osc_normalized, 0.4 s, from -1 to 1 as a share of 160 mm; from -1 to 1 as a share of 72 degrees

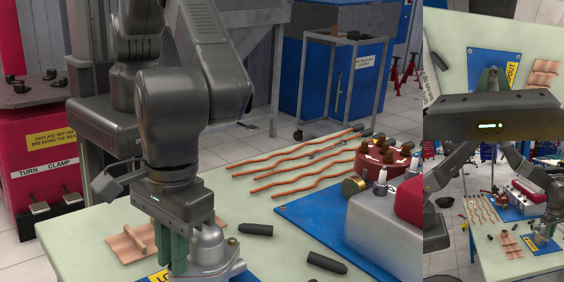R 619 -305 90, -1 0 -100, -100 -9 1, 17. Camera 1006 -579 465, -69 61 -39, 66 75 1

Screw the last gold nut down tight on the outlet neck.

[0.024, 0.017, -0.005, 0.003, -0.007, 0.616, 0.99]
